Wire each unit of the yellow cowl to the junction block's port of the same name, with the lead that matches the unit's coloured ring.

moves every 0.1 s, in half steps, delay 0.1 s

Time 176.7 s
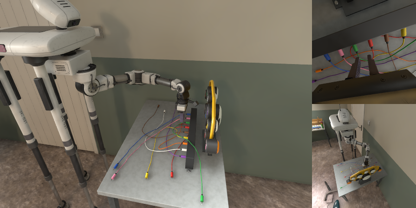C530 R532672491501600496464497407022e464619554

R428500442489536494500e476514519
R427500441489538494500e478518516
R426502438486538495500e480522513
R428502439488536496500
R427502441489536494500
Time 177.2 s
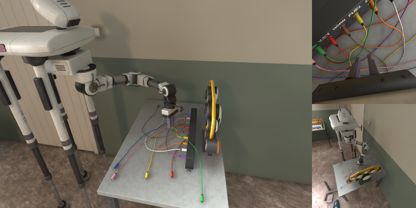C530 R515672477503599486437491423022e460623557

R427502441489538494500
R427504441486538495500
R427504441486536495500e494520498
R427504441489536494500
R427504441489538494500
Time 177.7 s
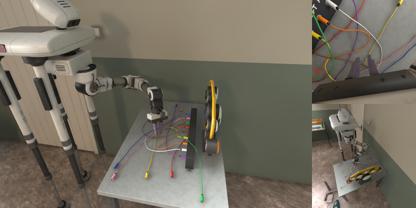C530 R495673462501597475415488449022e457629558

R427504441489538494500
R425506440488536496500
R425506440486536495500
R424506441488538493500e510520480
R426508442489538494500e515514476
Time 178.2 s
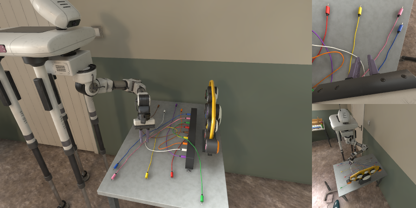C530 R476674446496593465402489482022e458635555

R426508442489536494500e520518470
R426508442489536494500e519522467
R424508441488538493500e523522462
R424508441486538495500
R427510444488536496500
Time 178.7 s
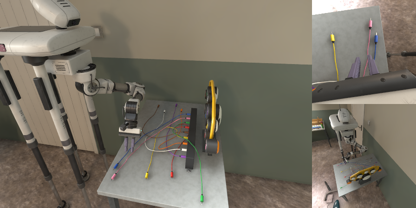C530 R454677430486589457402495520022e464641544

R435508450491532496500
R445506460491526496500
R468504476494516498500
R487502490
hold
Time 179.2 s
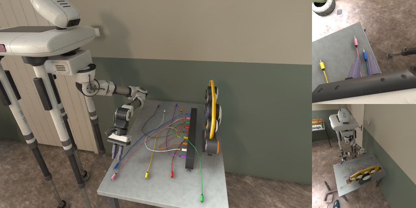C530 R442678421480587455408499539022e468644536

hold
R500500500
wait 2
R498516493500500497500
R496530489500502497500
R496538489
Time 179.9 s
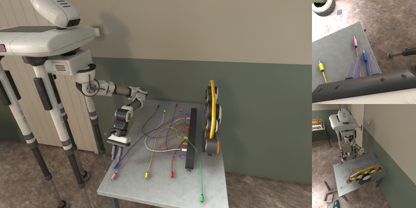C530 R442681420481587455408500539022e468646535

R498536493500502500495
R498532496
R498526499
R499516502
hold
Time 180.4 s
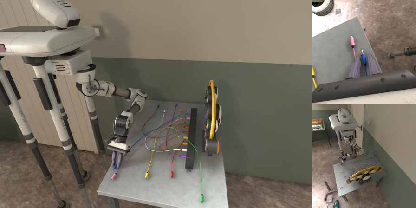C530 R441688419480587455408499540018e467648534

hold
R503504500500500500483
hold
hold
hold
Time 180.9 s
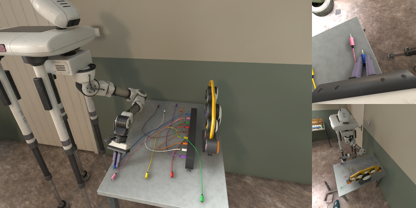C530 R441688419480587455408499540011e466649535

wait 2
R506478502501498498500
R514454508501494498500
R535440521500484500500
R556442532500472500500
R571454538500466500500
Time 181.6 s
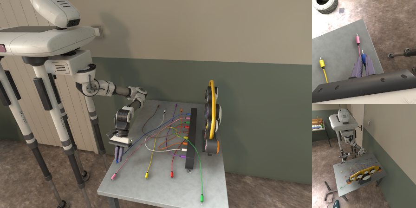C530 R446679422484587454405500532011e467646537

R577470537500464500500
R580478537500462500500
R580478537500462500500
R579478538500462500500e482484531
R577478537500462500500
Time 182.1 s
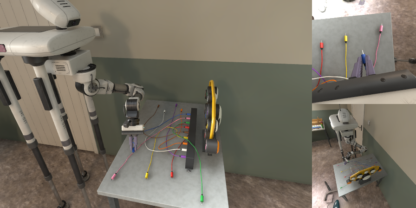C530 R466671431500587451400500499011e461642547

R577476537500464500500
R579474538500464500500
R577476540501462498500
R577476540501462498500
R577474540500462500500
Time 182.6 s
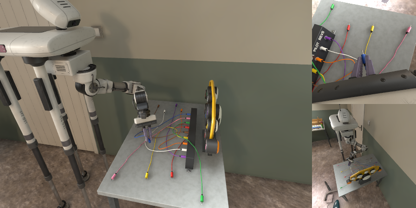C530 R487665441517587454406500466011e457639553

R577472540500462500500e501480508
R577470540500462500500e505476506
R577470540500464500500e508476503
R577470540501464498500
R577468540501462498500
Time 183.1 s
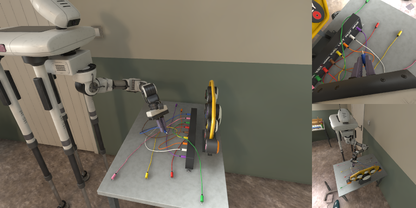C530 R508657452531587463423500436011e458634555

R575468540500462500500
R575466543500462500500
R576466542500462497500e519470494
R576466542501464498500e522466491
R576466542500464500500e521468488
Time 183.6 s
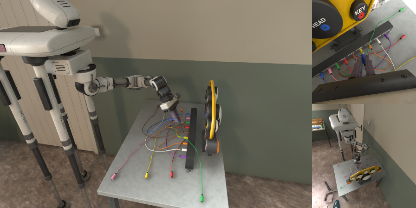C530 R530648463543587477452501412011e464625552

R575468540500464500500e524470485
R578480536500466500500e525476479
R578492526500472500500e527482473
R569506511501482498500e523490475
R550516500e518500479
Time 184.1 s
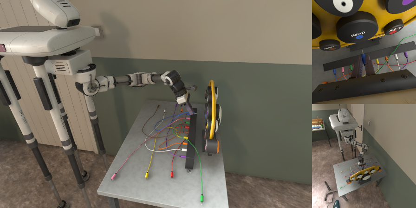C530 R550644470547588490477501403011e470620547

R528514496e510504487
R511506498498500499500e501502496
hold
hold
hold
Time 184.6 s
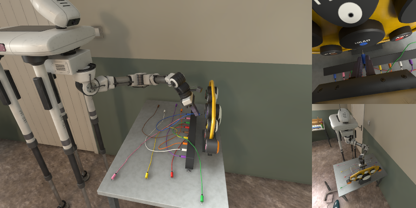C530 R553646470548587490477501403011e471620545

hold
hold
R506500492
R514500485
R516500485
R514500491
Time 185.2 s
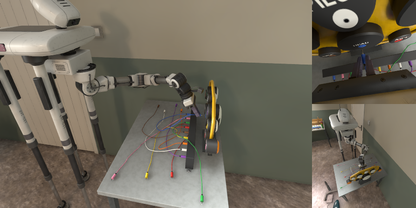C530 R555646468548587490477501403011e473620543

R515500494
R518500496
R520500497
R522500494
R522500494500500500500
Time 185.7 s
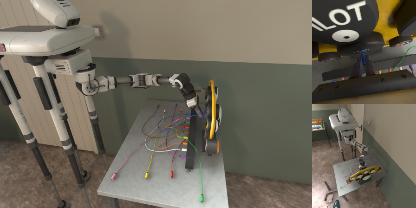C530 R559646467547587490477501403011e475619540

R519500494
hold
hold
hold
R504500498498500496510
R501500498498500496511
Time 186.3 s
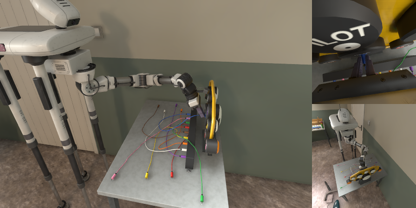C530 R561646466546588490478501403011e476618538

R498500499
hold
hold
R499496502
R488480509500498500500
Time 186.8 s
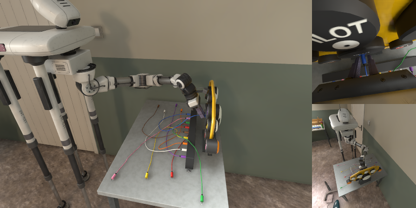C530 R561646466547587490477501403022e476619539

R476464519500492500500e492480521
R473476540500480500500e484486528
R479500562500468500500e477500531
R485518571500462500500e476510529
R486528572500462500500e477516528
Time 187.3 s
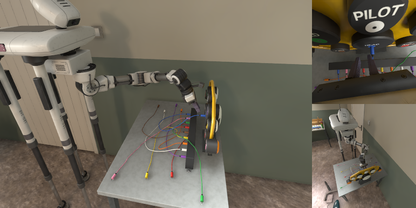C530 R556642476549587498494501400022e473617544

R488530570502462501500e478516523
R489528572502462501500e479514522
R488530570500462500500e479514522
R486532569500462500500
R488530570500462500500
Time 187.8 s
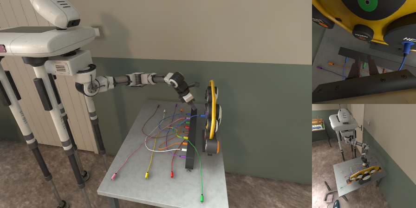C530 R552650495547587515529501404022e467621551

R486532569500462500500
R486534569500462500500
R486534569502462501500e480514513
R485536571500462503500e480512513
R486538569500462500500e482516511
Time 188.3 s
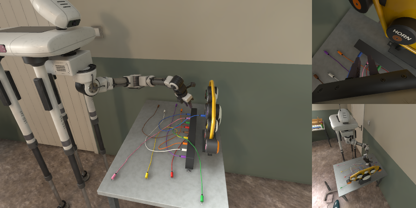C530 R549658513539587530560501420022e461626555

R486540569500462500500e481520509
R484540568500462500500e482520507
R483540570500462500500e484520505
R484542568500462500500e486522505
R484542568500462500500e488520503
